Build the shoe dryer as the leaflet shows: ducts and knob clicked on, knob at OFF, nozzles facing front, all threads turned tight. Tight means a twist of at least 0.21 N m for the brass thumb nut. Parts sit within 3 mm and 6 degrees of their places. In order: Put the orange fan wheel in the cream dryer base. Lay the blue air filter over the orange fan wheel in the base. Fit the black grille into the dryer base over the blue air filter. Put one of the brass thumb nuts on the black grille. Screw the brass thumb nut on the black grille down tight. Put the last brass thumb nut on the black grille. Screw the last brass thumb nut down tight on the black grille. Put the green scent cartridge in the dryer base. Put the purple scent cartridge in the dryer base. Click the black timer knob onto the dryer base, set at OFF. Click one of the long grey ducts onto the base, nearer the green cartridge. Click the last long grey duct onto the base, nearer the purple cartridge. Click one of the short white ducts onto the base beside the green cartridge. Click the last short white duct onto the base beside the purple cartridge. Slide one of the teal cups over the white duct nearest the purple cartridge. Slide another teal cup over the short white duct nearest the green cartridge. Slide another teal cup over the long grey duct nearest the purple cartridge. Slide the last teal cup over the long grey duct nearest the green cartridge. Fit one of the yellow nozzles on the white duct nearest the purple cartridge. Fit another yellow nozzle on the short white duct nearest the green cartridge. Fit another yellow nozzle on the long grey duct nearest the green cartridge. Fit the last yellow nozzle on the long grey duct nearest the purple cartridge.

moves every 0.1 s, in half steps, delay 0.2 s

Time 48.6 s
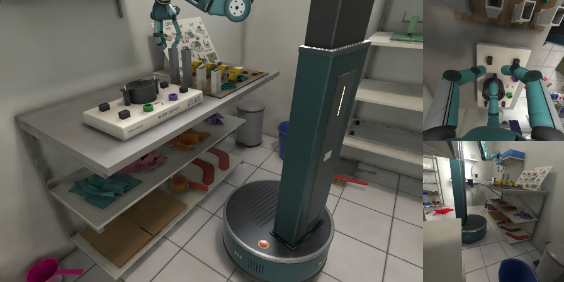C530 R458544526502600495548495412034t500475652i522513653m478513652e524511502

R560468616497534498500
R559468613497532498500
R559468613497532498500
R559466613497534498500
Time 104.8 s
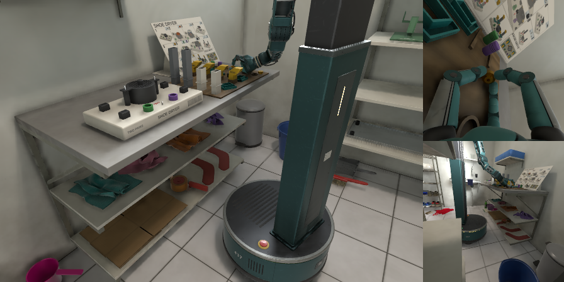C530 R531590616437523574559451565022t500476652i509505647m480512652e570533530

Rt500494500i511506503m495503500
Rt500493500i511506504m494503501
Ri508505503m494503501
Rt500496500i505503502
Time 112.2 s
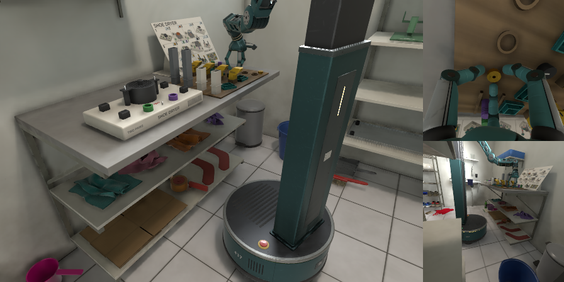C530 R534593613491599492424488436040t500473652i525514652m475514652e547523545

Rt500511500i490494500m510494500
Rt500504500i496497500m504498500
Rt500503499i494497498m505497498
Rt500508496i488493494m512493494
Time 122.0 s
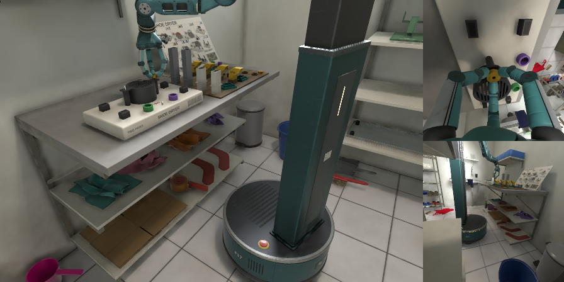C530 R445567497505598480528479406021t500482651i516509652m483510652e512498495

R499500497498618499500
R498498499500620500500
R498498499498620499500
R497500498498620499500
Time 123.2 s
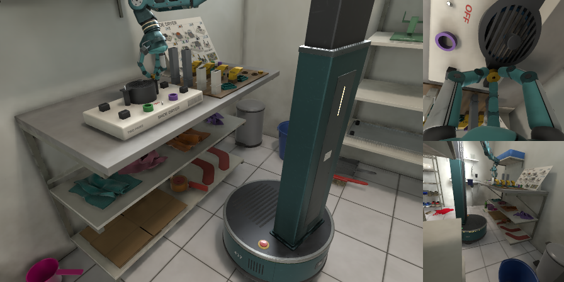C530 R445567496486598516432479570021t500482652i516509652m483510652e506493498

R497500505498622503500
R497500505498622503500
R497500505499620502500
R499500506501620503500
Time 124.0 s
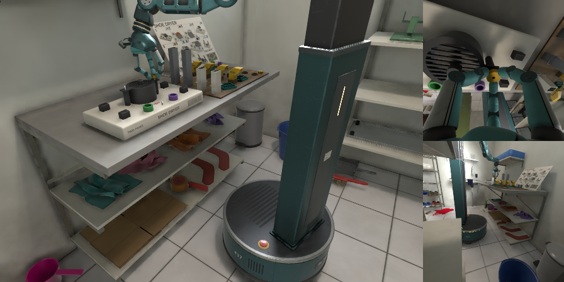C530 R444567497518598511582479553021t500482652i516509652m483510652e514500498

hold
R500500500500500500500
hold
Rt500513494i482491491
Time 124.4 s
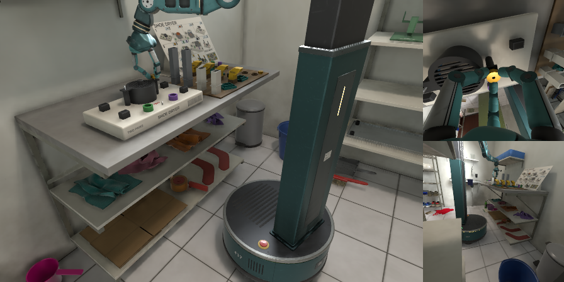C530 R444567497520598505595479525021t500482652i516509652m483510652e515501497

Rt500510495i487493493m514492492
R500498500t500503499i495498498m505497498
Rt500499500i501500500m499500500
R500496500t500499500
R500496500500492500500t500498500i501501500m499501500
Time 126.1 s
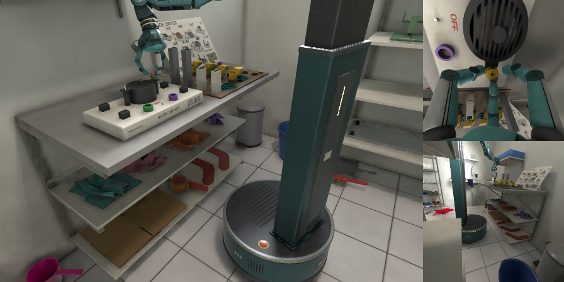C530 R445565497486598516437478575038t500473652i524514652m476514652e508495498

R501500503500380500500
R502500501500380500500
R500498500501382498500
R497498501501380498500
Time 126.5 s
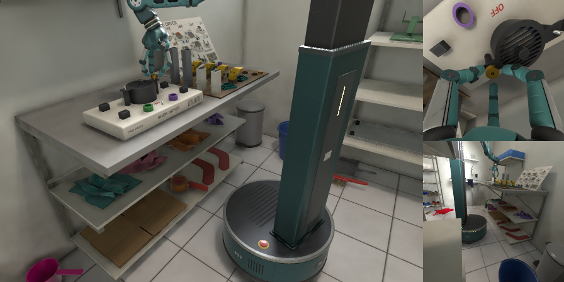C530 R445565497478598500402478499039t500473652i524514652m476514652e505492497

R497500501500380500500
R499502502502382501500
R499500502502382501500
R498500499502380501500
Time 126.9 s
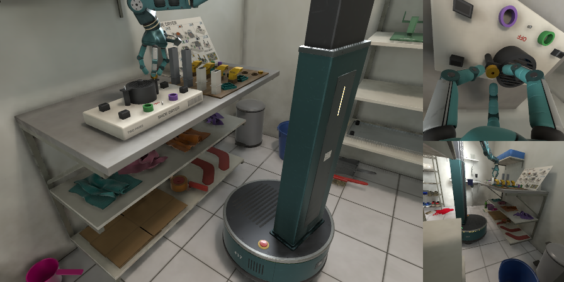C530 R445565497487598483439478424039t500473652i524514652m476514652e506493495

R498500499502380501500
R498500499502380501500
R498500499500380500500
R498500499500382500500
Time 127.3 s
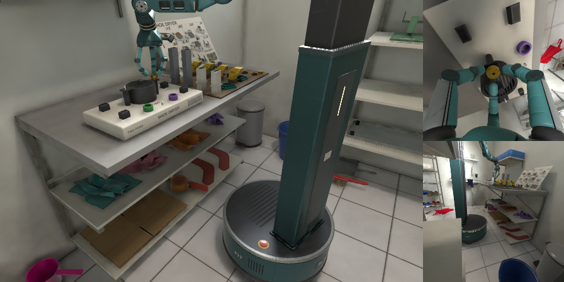C530 R444565497504598479521479405039t500473652i524514652m476514652e511497494

R498500499500382500500
R501500498501388503500
R500500500501430503500
hold
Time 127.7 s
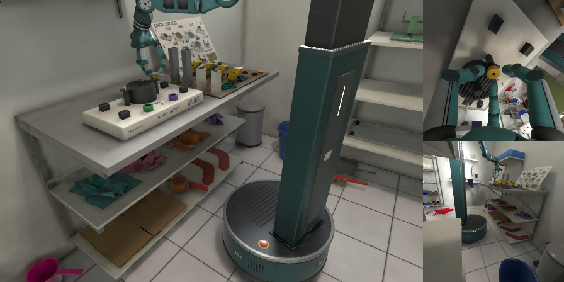C530 R444565497519598490587479455039t500473652i524514652m476514652e514500495

R500500500500496500500
hold
hold
R502506501t500502500i498499500m502499500
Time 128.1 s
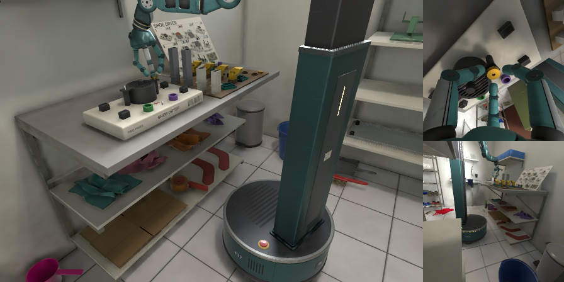C530 R444565497520598495595480474039t500473652i524514652m476514652e515501496

R503512502498502499500t500508500i493496500m507496500
R503510502t500501500i498499500m502499500
R500504500t500506498i492495497m508495497
R500502500t500503500i497498500m503498500
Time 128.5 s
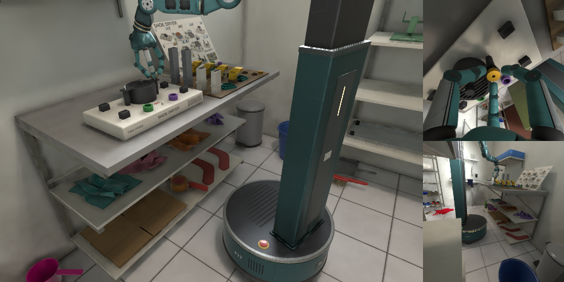C530 R445566497520598494594479474030t500477652i521512652m480512653e516501496

R500502500500508500500i497498501m501500501
R501500503500548500500t500499500i499499500m502499499
R503500502501592498500t500505497i491495495m510494494
R502500501500616500500t500511495i485492491m516491491
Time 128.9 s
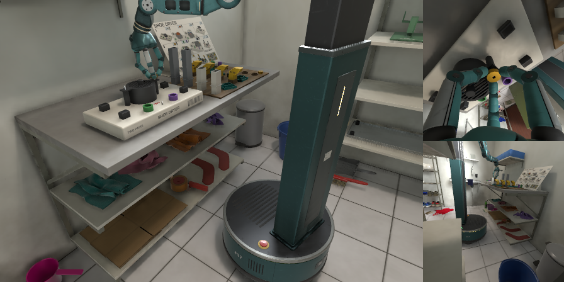C530 R445567497520598493592479468025t500479652i518510653m481511653e515501496

R501500503500620500500t500513494i484491490m517490490
R501498503500620500500i485491491
R499498502501620498500t500511495
R500498500501620498500
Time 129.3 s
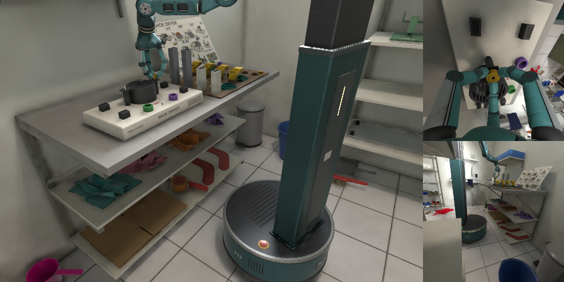C530 R445567497508598480538478410021t500481651i516509651m483510651e513499495

R500498500501620498500
R500498500501620498500
R500498500500620500500
R500498500498620499500
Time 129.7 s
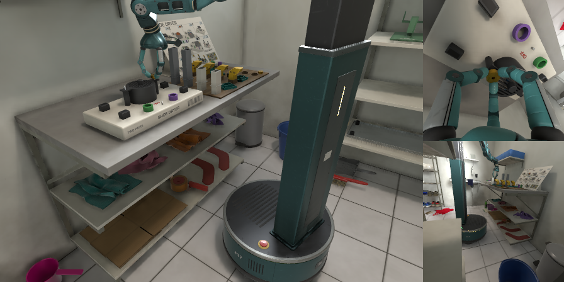C530 R445567497490598481454479414021t500481651i516509651m483510651e509495494

R499498502498620499500
R497498501498620499500
R497498501498620499500
R497498501497620501500
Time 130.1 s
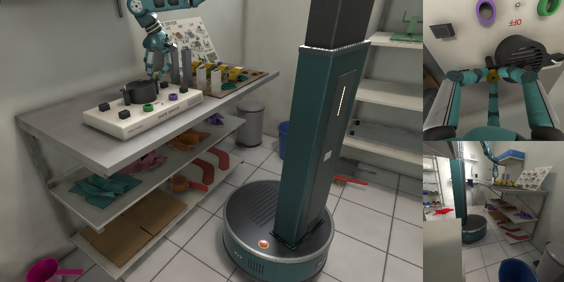C530 R445567496479598497404479480021t500481651i516509651m483510651e505492495

R497498501497622501500
R497498501497622501500
R497498501497620501500
R499498502499620502500
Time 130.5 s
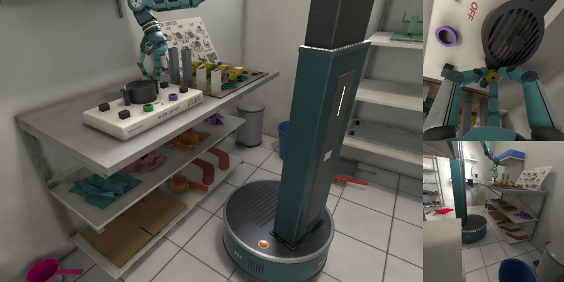C530 R445567496484598514424479562021t500480651i516509651m483510651e505492498

R499498502499622502500
R499498502499622502500
R499498502499620502500
R498498503501620503500
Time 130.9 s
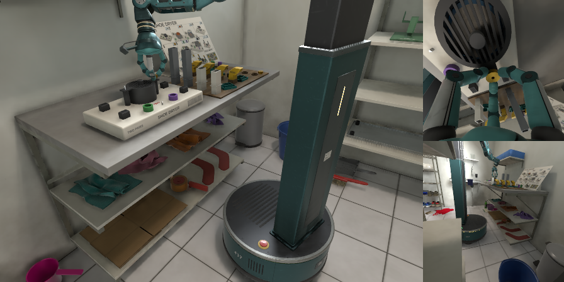C530 R445567497501598521500479598021t500480651i516509651m483510651e509496499

R498498503501620503500
R499498502501620503500
R499498502501612503500
R497498501501572503500
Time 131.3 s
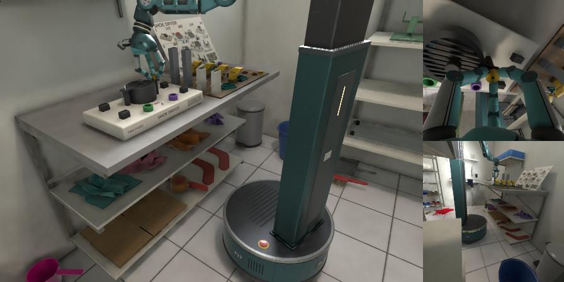C530 R445567497517598513576478562021t500480651i516509651m483510651e513499498

Ri486492492
Rt500509496i488494494m514492493
Rt500507497i491496496m511494495
hold
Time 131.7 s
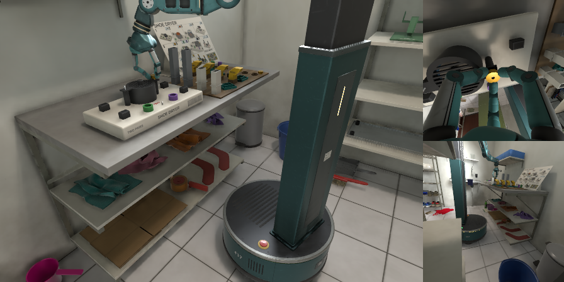C530 R445567497521598505595479525021t500481651i516509651m483510651e515501497

Rt500508496i489494494m514493493
Rt500504498i494497497m507496497
R498496499t500500501i499500500m501500500
Rt500499500i501500500m499500500
Rt500499500i501501500m499501500
R501494498500474500500t500498499i501501499m499501499
R503490499500428500500t500497499i502501499m498501499
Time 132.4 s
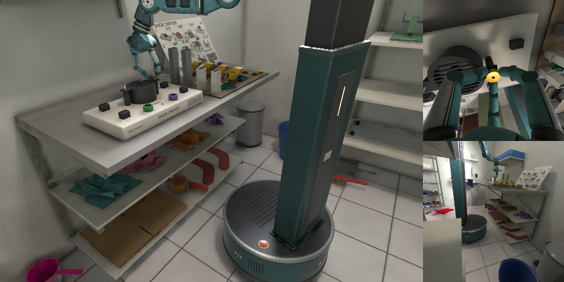C530 R445567497520598505595479525025t500479652i517510652m481511652e515501497

R503490499500394500500t500497500i503502500m497502500
R501494498500382500500t500497501i504502501
R502498497498380499500t500497501i504502501m497502501
R503500499498380499500t500497501
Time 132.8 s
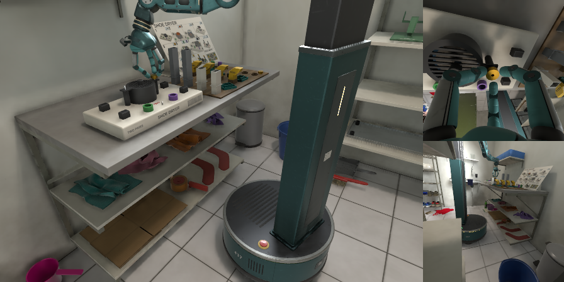C530 R445565497516598514574479564030t500476651i520511651m479512651e515500498

R502500501500380500500
R503500502500380500500
R502500501500382500500
R502500501500382500500
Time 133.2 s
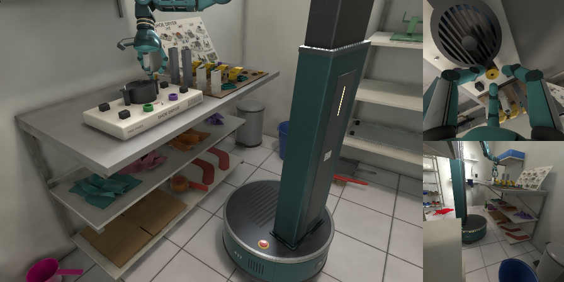C530 R445565497499598521497479598037t500473652i523513652m477513652e510497499

R502500501501380498500
R502500501501380498500
R499498502500380500500
R501500503500380500500
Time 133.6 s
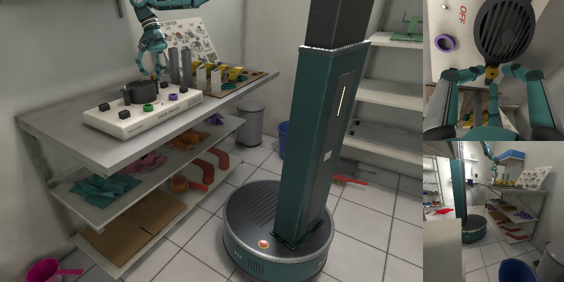C530 R445565497483598513422479559037t500473652i523513652m477514652e506493498

R501500503501382498500
R499500502501382498500
R497500501500380500500
R500500500502380501500
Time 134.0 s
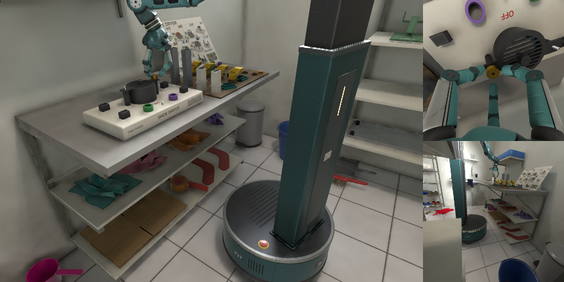C530 R445565497479598495405479478037t500473652i523513652m477514652e505492496

R500500500502380501500
R498500499500380500500
R497500501500380500500
R497500501502382501500
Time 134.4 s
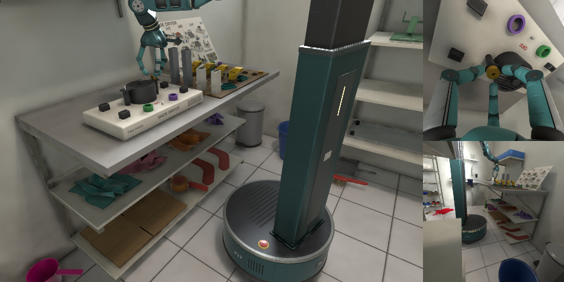C530 R445565497491598481457479412037t500473652i523513652m477514652e508495495

R498500499502382501500
R499500497499380502500
R501500498499380502500
R499500497499382502500
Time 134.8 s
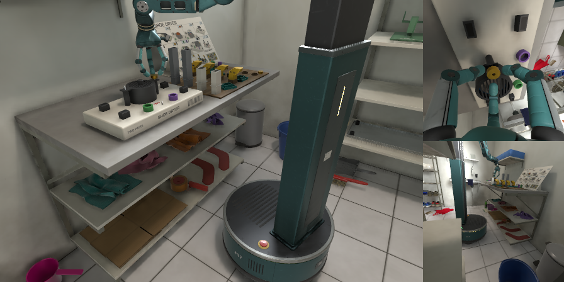C530 R444565497509598481541479411037t500473652i523513652m477514652e512498494

R498500499502408501500
R499500502501454503500
R501500503
hold
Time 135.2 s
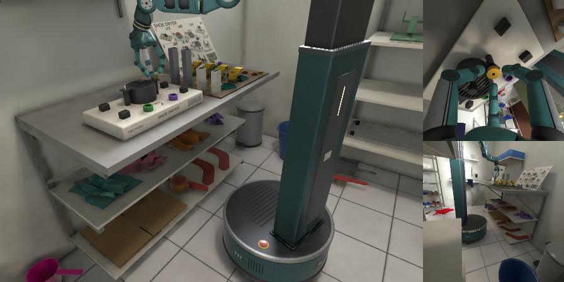C530 R444565497520598494593479469037t500473652i523513652m477514652e515500496

hold
R502506501t500505500i496498500m505497500
R502512501501500498500t500510500i492495500m508495500
R500510500t500503499i496498499m505497498
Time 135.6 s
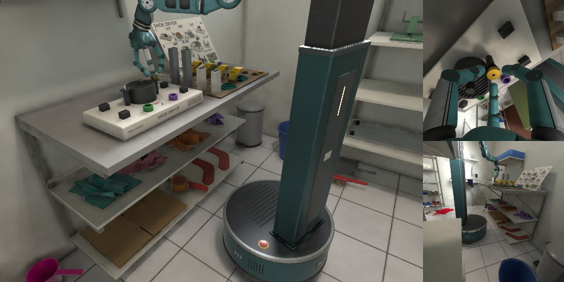C530 R444565497520598494594480474037t500473652i523513652m477514652e516501496

R500504500t500500501i500500501m501499500
R500502500i497498501
R500502500500508500500t500504499i496497498m505497498
R502500501500550500500t500509496i490494495m511494495
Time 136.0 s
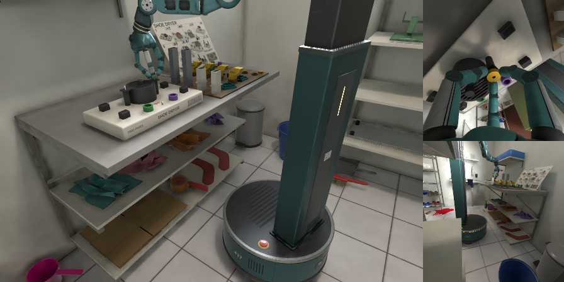C530 R445567497520598495594479474027t500478652i518511652m481511652e515501496

R502500504500594500500t500510495i488493493m514492493
R502500504500614500500t500510495
R502498501500618500500t500511495i487492493m515491492
R502498501500620500500t500512495i485491492m517490491
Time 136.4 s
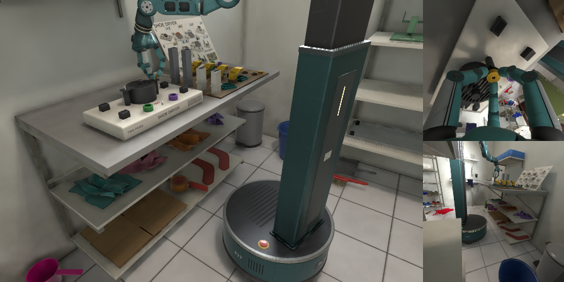C530 R445567497517598488579479443022t500480651i516509651m482510652e515500495

R502498501500620500500i484491491m518490490
R501498498501620498500
R501498498501620498500
R501498498500620500500
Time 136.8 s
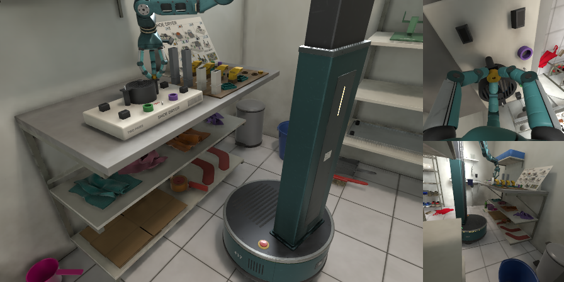C530 R445567497501598479507478403021t500481651i516509651m483510652e511497495

R498498499500620500500
R498498499498620499500
R498498499498620499500
R498498499498620499500
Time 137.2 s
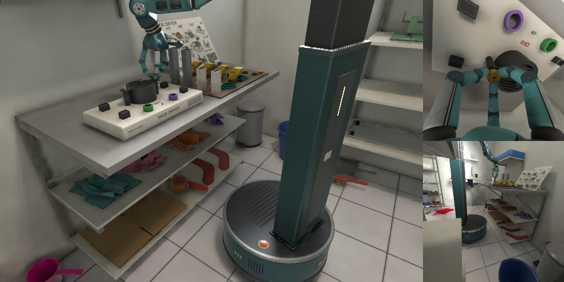C530 R445567497484598486429479433021t500481651i516509651m483510652e506493495

R496498500497620501500
R496498500497622501500
R496498500499622502500
R495498501499620502500
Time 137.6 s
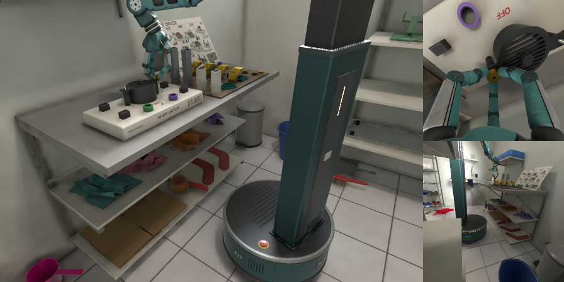C530 R445567497480598503403479512021t500481652i516509651m483510652e504491497

R496498502499620502500
R496498502498622503500
R496498502498622503500
R495498504498620503500
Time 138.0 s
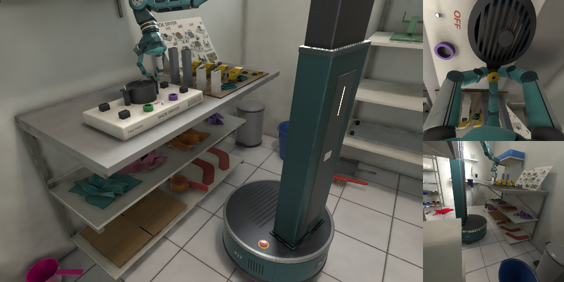C530 R445567496490598519448479583021t500481652i516509651m483510652e506493498

R497500505499620502500
R497500505501622503500
R497500505501622503500
R500500504501620503500
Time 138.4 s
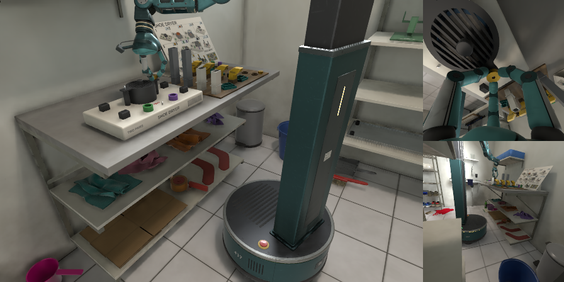C530 R445567496508598520531479593021t500480652i516509651m483510652e511497499

R500498504501612503500
R499498502501570503500
R499498502502526501500
Rt500512494m519490489
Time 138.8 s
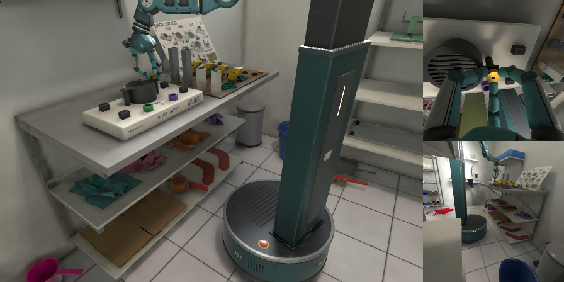C530 R445567497520598507591479535021t500481652i515509651m483510652e515500498

hold
Rt500509496i489494494m514492492
Rt500503499i496498498m505497498
R500496500t500499500i501500500m499500500
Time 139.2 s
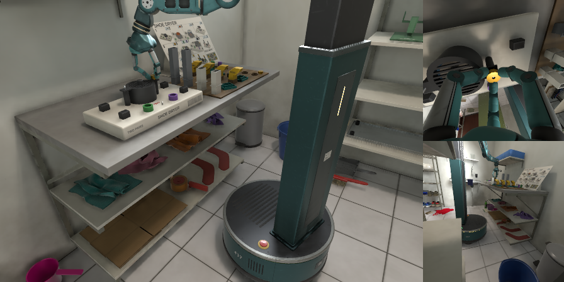C530 R444567497521598505595479525021t500481651i516509651m483510652e515501497

Rt500498500
R500496500500492500500t500498500i501501500m499501500
R501492498500452500500t500498500i502501500m499501500
R502488497500408500500t500495500i505503500m496502500
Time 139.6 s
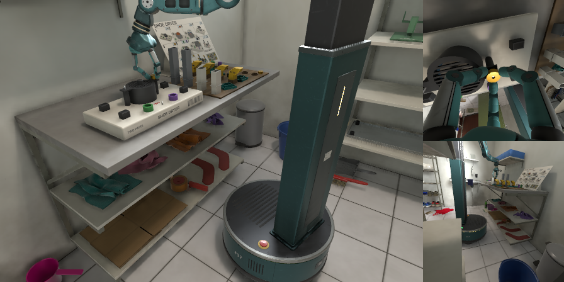C530 R444567497520598505594479525026t500479652i517510652m481511652e515501497

R502490497500384500500t500495500i506503500m496502500
R504496498498380499500
R503500499498380499500i503502501m498501500
R502500501498380499500
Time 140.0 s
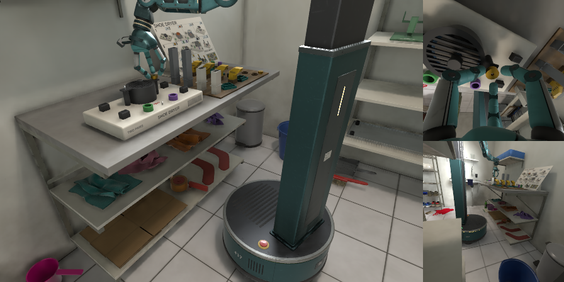C530 R445565497512598518558479579035t500473652i522513652m477513652e514500498

R502500501500380500500
R502500501500382500500
R503500499498382499500
R502500501498380499500
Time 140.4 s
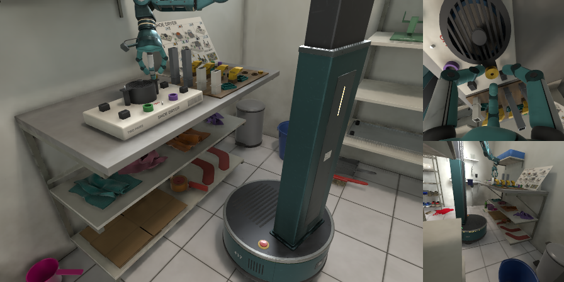C530 R445565497494598521475478594038t500473652i524514653m476514652e510496499

R502500501500380500500
R501498503500382500500
R501500503501382498500
R501500503501380498500
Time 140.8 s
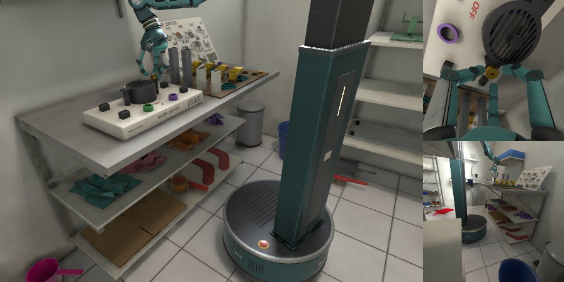C530 R445565497480598508411479541039t500473652i524514653m476514652e506493498

R499498502500380500500
R497498501500380500500
R500500500500380500500
R500500500502380501500
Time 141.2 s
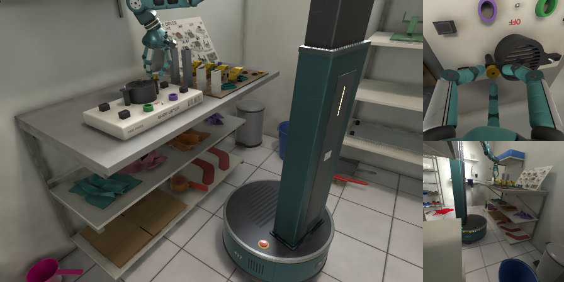C530 R445565497481598490412479457039t500473652i524514653m476514652e505492496

R499500502502380501500
R497500501500382500500
R498502499500382500500
R497500498501380503500
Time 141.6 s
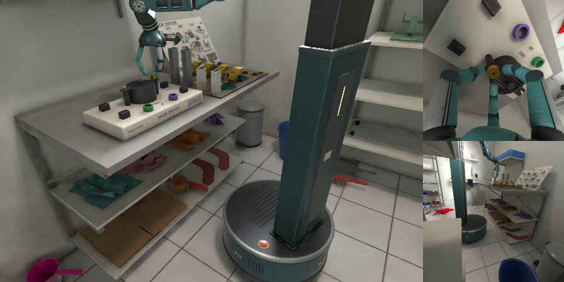C530 R445565497496598479478479405039t500473652i524514653m476514652e508495494

R499500497501380503500
R499500497500382500500
R500500500500382500500
R498500499499390502500
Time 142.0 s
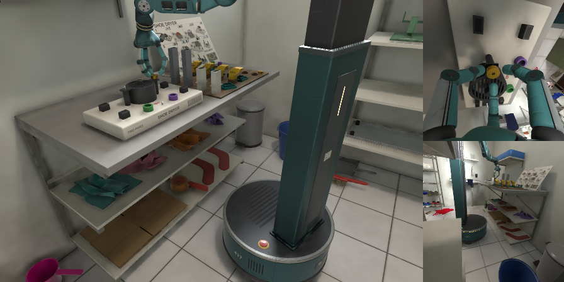C530 R445565497513598483560479423039t500473652i524514653m476514652e513499495

R500500500499430502500
R499500502501474503500
R501500503500496500500
hold
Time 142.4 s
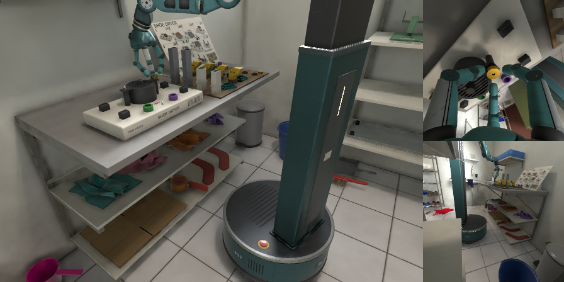C530 R444565497520598494594479474039t500473652i524514653m476514652e515501496

R500500500
Rt500501501i497498500m502499500
R500506500t500507501i492496500m507496500
R502512501t500503500i498499499m502499499
